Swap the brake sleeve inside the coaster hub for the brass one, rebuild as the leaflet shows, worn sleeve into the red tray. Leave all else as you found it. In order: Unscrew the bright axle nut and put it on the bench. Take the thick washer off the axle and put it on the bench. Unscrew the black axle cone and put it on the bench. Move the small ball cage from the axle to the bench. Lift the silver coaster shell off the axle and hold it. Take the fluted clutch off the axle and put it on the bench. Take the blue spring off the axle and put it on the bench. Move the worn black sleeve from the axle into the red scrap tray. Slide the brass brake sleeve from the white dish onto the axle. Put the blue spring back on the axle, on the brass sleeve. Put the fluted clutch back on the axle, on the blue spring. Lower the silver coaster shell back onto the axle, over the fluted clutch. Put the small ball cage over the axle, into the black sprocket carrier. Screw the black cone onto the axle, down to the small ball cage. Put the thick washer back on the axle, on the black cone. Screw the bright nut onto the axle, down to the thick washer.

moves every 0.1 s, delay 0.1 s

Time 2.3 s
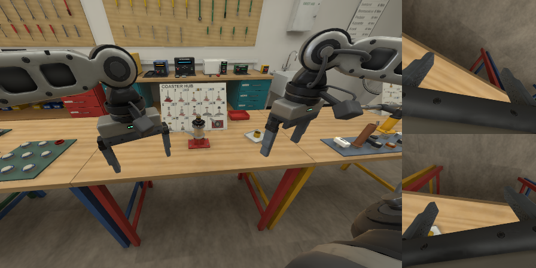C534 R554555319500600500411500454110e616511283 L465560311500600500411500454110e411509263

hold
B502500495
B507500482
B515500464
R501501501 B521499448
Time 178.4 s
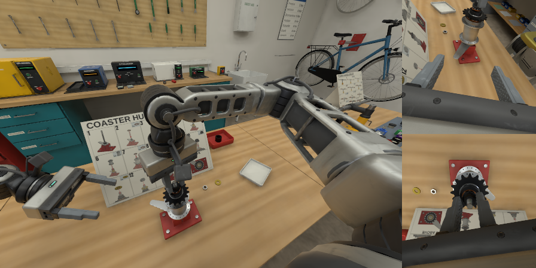C534 R485574302500600500431500428025e552525329 L440582300593537506506500400079e383554225

R500500500500445500500
R500500500500465499500
R500500500500486499485
hold
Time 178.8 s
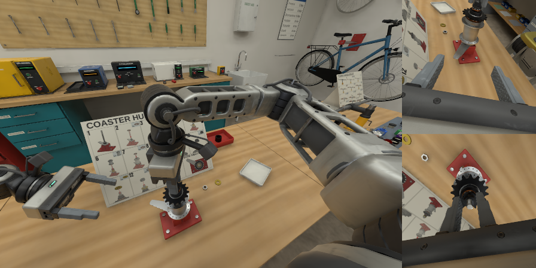C534 R485574302500600500497500400025e551527330 L440582300593537506506500400079e383554225

hold
hold
R500500501501505500500
R500500501501525500500
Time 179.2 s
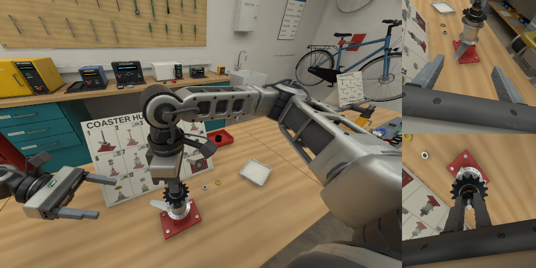C534 R485574302500600500500500400017e551527330 L440582300593537506506500400079e383554225

R500500501500546500500
R500500501500557500500e503493500
R500500501500560500500
R500500501500560500500
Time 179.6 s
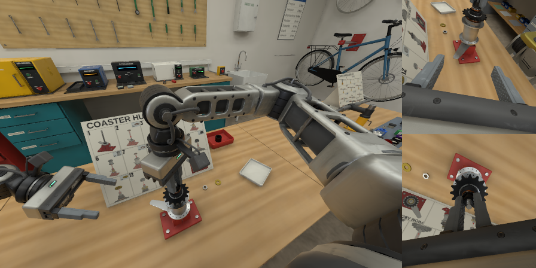C534 R485574302500600500447500415017e551526330 L440582300593537506506500400079e383554225

R500500501501560500500
R500500501501560500500
R500500502500561500500e502493499
R501500502500561500500
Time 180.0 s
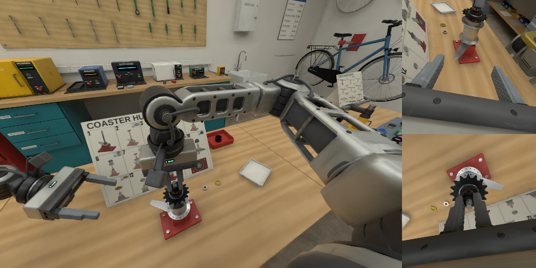C534 R485575302500600500401500486017e551524330 L440582300593537506506500400079e383554225

R501500502501560500500
R501500502501560500500
R501500501501560500500
R501500501500560500500e502492499
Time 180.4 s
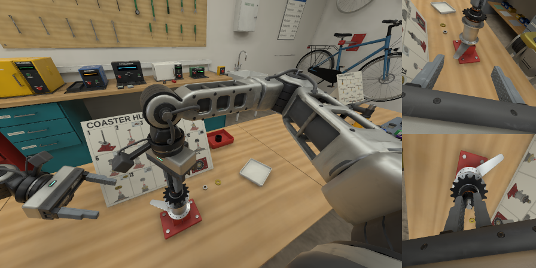C534 R485574302500600500426500567017e552521329 L440582300593537506506500400079e383554225

R501500501500559500500
R501500501500560499500
R501500501500560499500
R501500501500560500500e501491498
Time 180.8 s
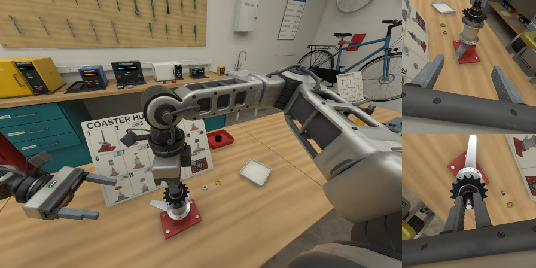C534 R485575302500600500504500600017e552519329 L440582300593537506506500400079e383554225

R501500501500560500500
R501500501500560499500
R501500500500560499500
R501500500500559500500
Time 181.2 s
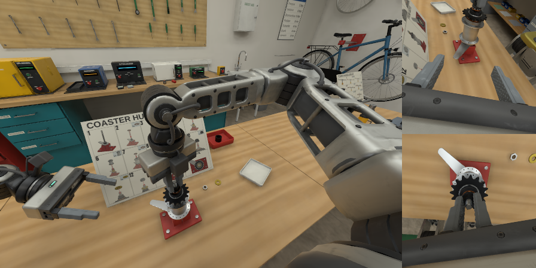C534 R485574302500600500585500552017e552515328 L440582300593537506506500400079e383554225

R501500500500559500500e500490497
R501500500500560500500
R501500500500556500500
R500500500500535500500
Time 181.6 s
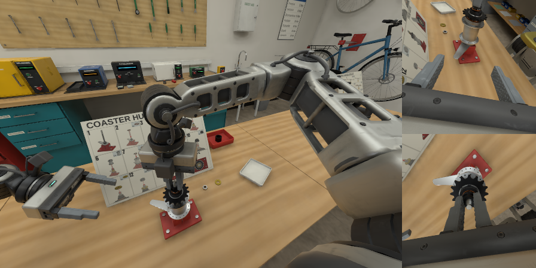C534 R485574302500600500595500469017e553512327 L440582300593537506506500400079e383554225

R500500500500513500500
hold
hold
R500500500500500500510
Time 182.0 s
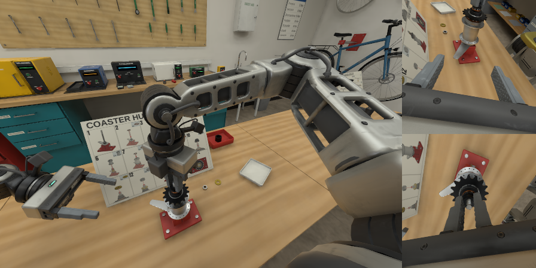C534 R485574302500600500586500450017e552511327 L440582300593537506506500400079e383554225

R500500500500500500508
hold
hold
R500500500500496500500
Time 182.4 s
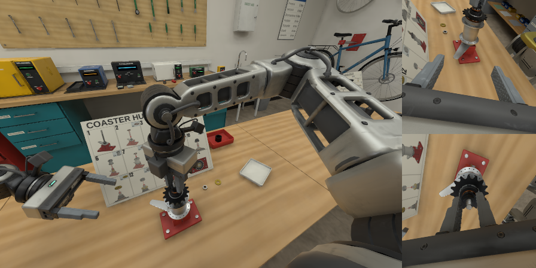C534 R485574302500600500586500449025e552511327 L440582300593537506506500400079e383554225

R500500500500476500500
R500500500500454500500
R500500500500443500500e500506502
R500500501500441500500
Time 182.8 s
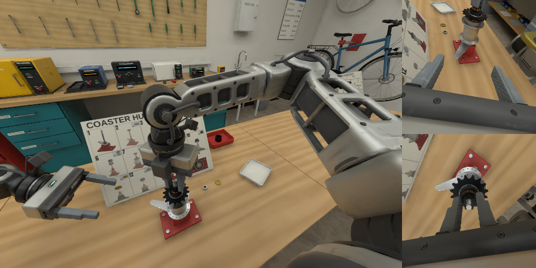C534 R485574302500600500598500481025e552513327 L440582300593537506506500400079e383554225

R500500500500440500500
R500501500500440500500
R500501500501440500500
R500500500501440500500e500505501
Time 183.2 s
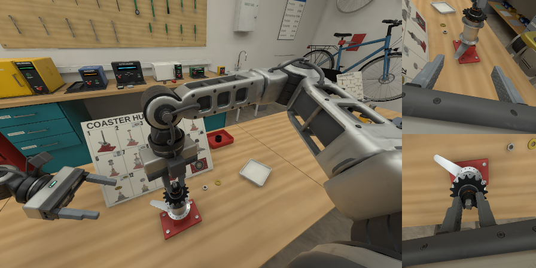C534 R485575303500600500570500571025e552518328 L440582300593537506506500400079e383554225

R500500500500440500500
R500500500500441500500
R500500500500441500500
R500500500500440500500e498503500
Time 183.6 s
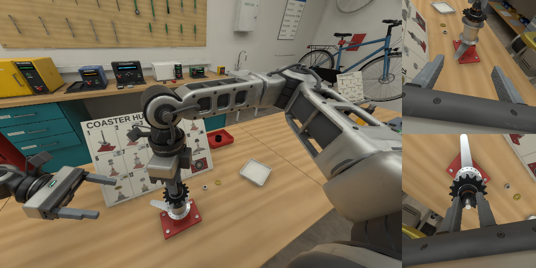C534 R485575303500600500502500600025e552519329 L440582300593537506506500400079e383554225

R500500500500440500500
R500500500500440500500
R500500500500441500500
R500500500500441500500
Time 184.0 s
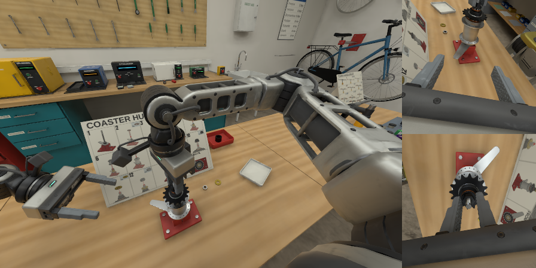C534 R485575303500600500418500557025e552522329 L440582300593537506506500400079e383554225

R500500500500440500500e499502500
R500500500500440500500
R500500500500440500500
R500500500500440500500
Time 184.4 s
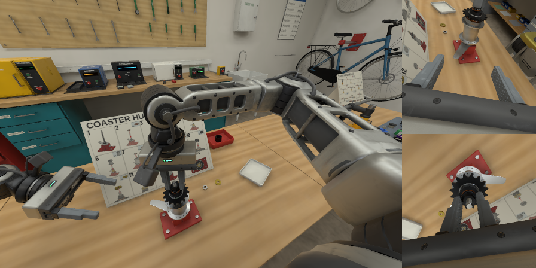C534 R485574303500600500401500484025e552523329 L440582300593537506506500400079e383554225

R500500500501441500500
R500500500501441500500
R500500500500440500500e499502500
R500500500500444500500
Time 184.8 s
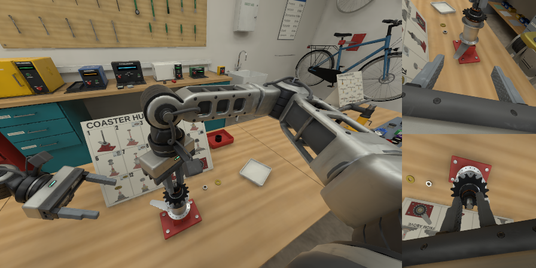C534 R485574303500600500448500415025e551526330 L440582300593537506506500400079e383554225

R500500500500465500500
R500501500500487499476
R500500500
R500500501501500500500
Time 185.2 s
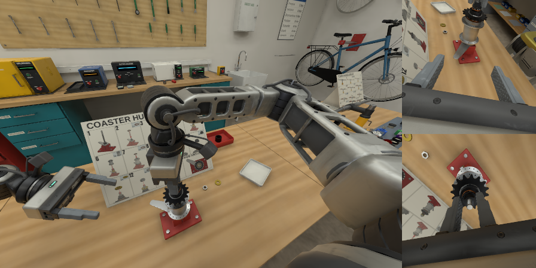C534 R485575302500600500499500400016e551527330 L440582300593537506506500400079e383554225

hold
R500500501500504500500
R500500501500524500500
R500500501500546500500
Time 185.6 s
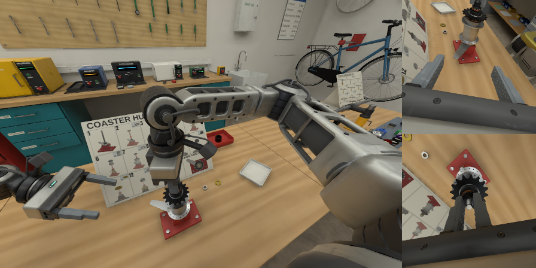C534 R485575302500600500494500400016e551527330 L440582300593537506506500400079e383554225

R500500501500558500500
R500500501500560500500e501492499
R500500501500560500500
R500500501500561500500
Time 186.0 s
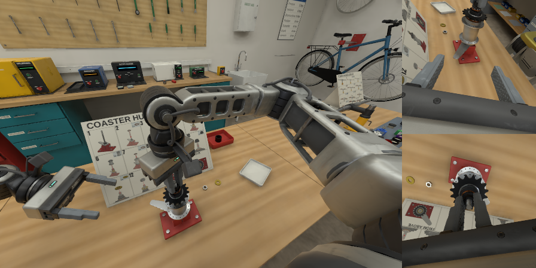C534 R485575302500600500431500428016e551525330 L440582300593537506506500400079e383554225

R500500501500561500500
R500500501500560500500
R501500501500560500500
R501500501500560500500e502492499
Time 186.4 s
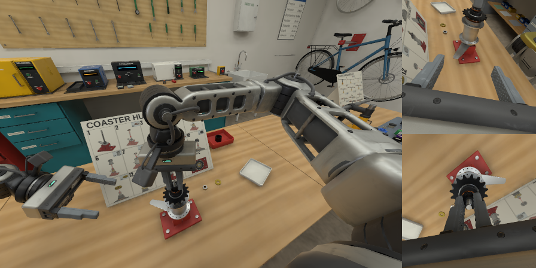C534 R485574302500600500400500507016e551523329 L440582300593537506506500400079e383554225

R501500501500561500500
R501500501500561500500
R501500501500560500500
R501500501500560500500
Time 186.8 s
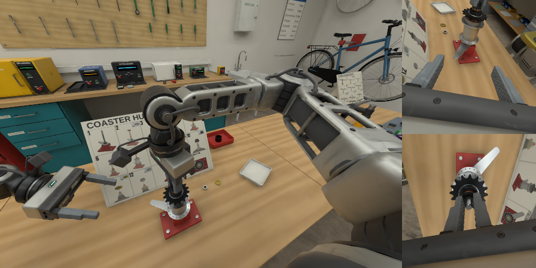C534 R485575302500600500450500587016e552521329 L440582300593537506506500400079e383554225

R501500501500560500500e500491498
R501500501500560500500
R501500501500560500500
R501500501500561500500
